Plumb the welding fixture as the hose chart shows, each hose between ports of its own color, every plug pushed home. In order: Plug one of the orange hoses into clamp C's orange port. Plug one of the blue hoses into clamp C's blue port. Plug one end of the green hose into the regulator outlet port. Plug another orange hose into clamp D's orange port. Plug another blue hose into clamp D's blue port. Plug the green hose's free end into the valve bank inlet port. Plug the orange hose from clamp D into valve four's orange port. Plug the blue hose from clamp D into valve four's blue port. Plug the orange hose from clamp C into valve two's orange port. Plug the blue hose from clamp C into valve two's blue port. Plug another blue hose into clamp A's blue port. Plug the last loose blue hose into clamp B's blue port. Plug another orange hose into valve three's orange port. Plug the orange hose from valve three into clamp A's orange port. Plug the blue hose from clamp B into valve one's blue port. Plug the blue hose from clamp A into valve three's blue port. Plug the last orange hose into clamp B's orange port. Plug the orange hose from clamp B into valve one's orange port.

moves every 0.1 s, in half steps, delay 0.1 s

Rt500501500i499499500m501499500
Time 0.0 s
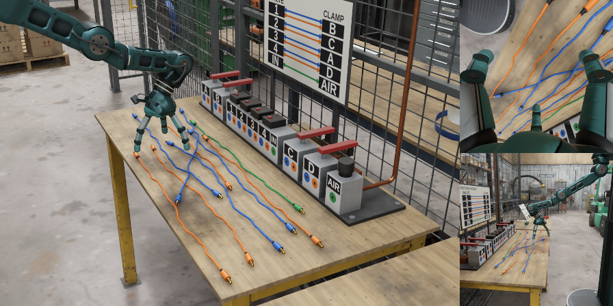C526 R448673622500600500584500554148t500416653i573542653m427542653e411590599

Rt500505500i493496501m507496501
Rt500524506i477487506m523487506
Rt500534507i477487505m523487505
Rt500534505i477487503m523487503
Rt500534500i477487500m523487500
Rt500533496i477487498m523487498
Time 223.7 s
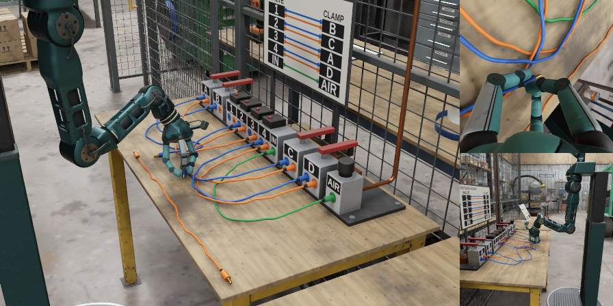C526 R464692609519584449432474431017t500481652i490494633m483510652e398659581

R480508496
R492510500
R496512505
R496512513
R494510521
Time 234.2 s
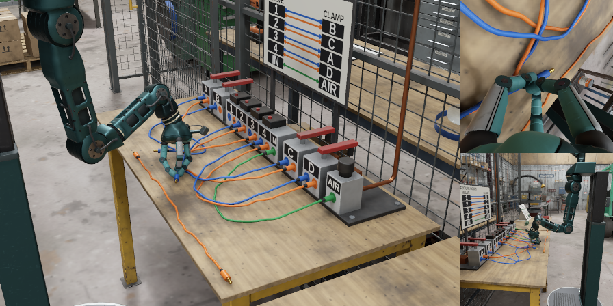C526 R459695611504584446431463438004t500492651i490494634m489506651e401659585

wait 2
R499486504500496500500
R500468513500488500500
R507454527501478498500
R509452540499470498500
R511456549501466498500
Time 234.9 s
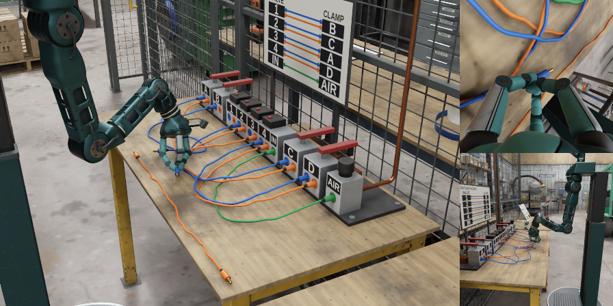C526 R460689614510584446437464432005t500492651i490494634m489506651e403658587

R512464553501462498500
R512470553501462498500
R512476553502462499500
R513482554502462499500
R513484556502462499500
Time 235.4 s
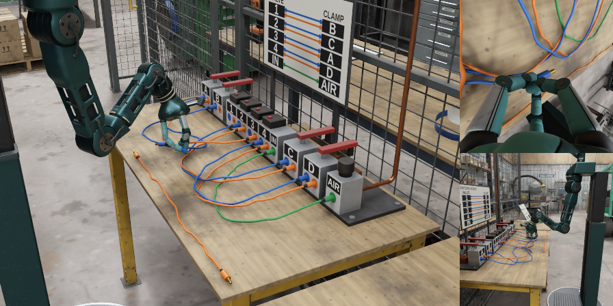C526 R464679628529584453463465414004t500492651i490494634m489506651e406657593

R513486556502462499500
R513488554502462499500
R513492554502462499500
R513492556504462499500
R513492556504462501500
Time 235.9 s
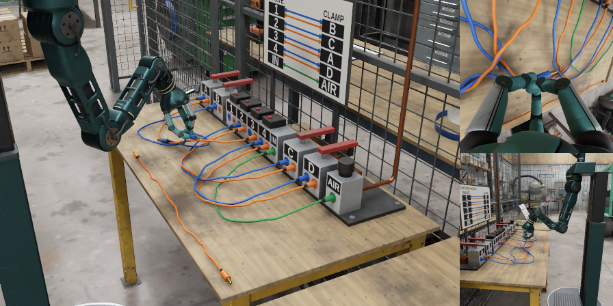C526 R468676643544584468495467406004t500492651i490494634m489506651e409655598

R513492554502462501500
R513494554502462499500
R515494554504462499500
R515494554504462501500
R515494554504460501500
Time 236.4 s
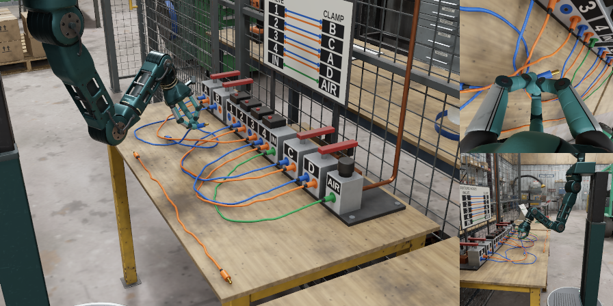C526 R472674659553584487528469409004t500492651i490494634m490506650e413653603

R515496554504460501500
R515498554504462499500
R516502553502462499500
R518506553502462501500
R519510556504462501500
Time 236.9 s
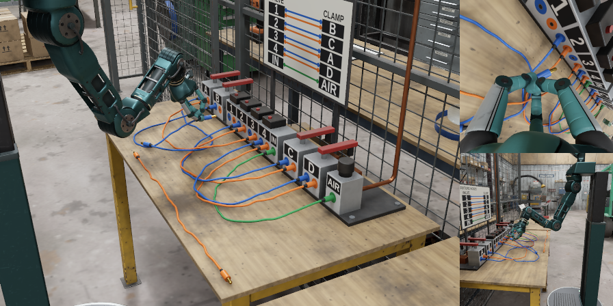C526 R476674674554584509559470425004t500492651i490494634m490506650e419650609

R519516556504462501500
R518524551502466501500
R518530545502470501500
R516530538501476502500
R514526529501482502500
